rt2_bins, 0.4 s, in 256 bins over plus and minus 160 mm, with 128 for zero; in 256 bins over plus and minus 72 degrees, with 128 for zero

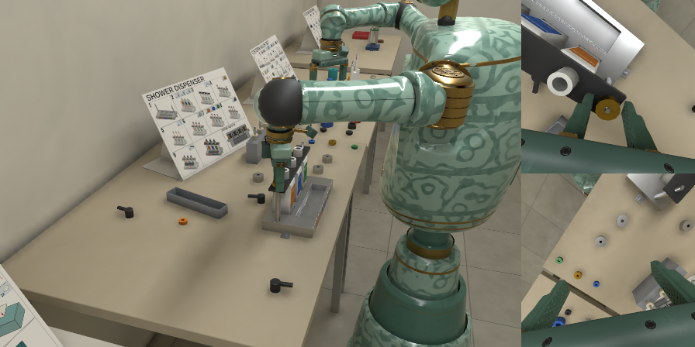R 363 -328 275, 1 1 -100, 64 77 1, 110. L 403 127 144, 0 0 -100, -36 93 0, 39. Base. Camera 124 1206 730, 26 -86 -45, -96 -29 0

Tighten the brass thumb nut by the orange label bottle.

0 128 128 128 128 128 128 0 128 127 128 128 129 191 255 128 128 128
